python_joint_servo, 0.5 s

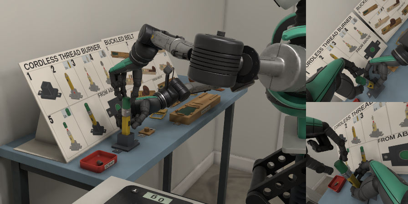R joints 55 29 -69 103 -157 30 -72, 521 126 69, 2 90 -44, 100 -3 -1, 26, tips 14 26 124, 24 68 126, 6 67 125, -10 43 57, -22 41 52. L joints 116 58 -104 115 77 -55 37, 521 137 158, 3 0 -100, -90 44 -3, 27, tips 14 -25 125, 24 -67 126, 6 -66 126, -10 -42 57, -22 -42 51. Torso joints 241. Camera 93 1262 530, 28 -91 -31, -95 -31 3
right.servo_j([0.954, 0.513, -1.210, 1.789, -2.749, 0.523, -1.259])
right.gripper.move(0.026)
right.move_thumb(0.014, 0.026, 0.124)
right.move_index(0.024, 0.068, 0.126)
right.move_middle(0.006, 0.067, 0.125)
right.move_ring(-0.010, 0.043, 0.057)
right.move_little(-0.022, 0.041, 0.052)
left.servo_j([2.024, 1.005, -1.815, 2.009, 1.342, -0.965, 0.647])
left.gripper.move(0.027)
left.move_thumb(0.014, -0.025, 0.125)
left.move_index(0.024, -0.067, 0.126)
left.move_middle(0.006, -0.066, 0.126)
left.move_ring(-0.010, -0.042, 0.057)
left.move_little(-0.022, -0.042, 0.051)
torso.move(0.241)

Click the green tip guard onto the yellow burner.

right.servo_j([1.030, 0.699, -1.206, 1.925, -2.590, 0.512, -1.292])
right.gripper.move(0.046)
right.move_thumb(0.015, 0.016, 0.124)
right.move_index(0.024, 0.077, 0.125)
right.move_middle(0.007, 0.077, 0.125)
right.move_ring(-0.010, 0.040, 0.063)
right.move_little(-0.021, 0.039, 0.058)
left.servo_j([2.132, 1.105, -1.786, 2.045, 1.476, -1.049, 0.544])
left.gripper.move(0.047)
left.move_thumb(0.015, -0.016, 0.125)
left.move_index(0.024, -0.077, 0.126)
left.move_middle(0.006, -0.078, 0.126)
left.move_ring(-0.010, -0.039, 0.064)
left.move_little(-0.021, -0.039, 0.058)
torso.move(0.240)
